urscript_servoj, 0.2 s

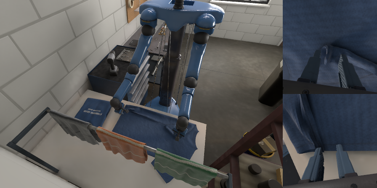R joints 6 48 29 -2 -96 84, 595 -280 859, -34 0 -94, 94 0 -34, 27. L joints 2 46 37 -1 -88 164, 655 240 872, -9 2 -100, -25 -97 1, 37. Torso joints 736. Base. Camera 1221 168 1902, -63 -26 -74, -36 93 -2
servoj([0.1092, 0.8301, 0.4976, -0.0360, -1.6672, 1.4620]) # right
rq_move(181) # right
servoj([0.0338, 0.7952, 0.6492, -0.0211, -1.5355, 2.8579]) # left
rq_move(155) # left
set_torso([0.736])
set_base([0.000, 0.000, 0.0000])

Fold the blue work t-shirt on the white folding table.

servoj([0.1101, 0.7536, 0.6707, -0.0325, -1.7213, 1.4583]) # right
rq_move(172) # right
servoj([0.0321, 0.7735, 0.7051, -0.0177, -1.5544, 2.7450]) # left
rq_move(145) # left
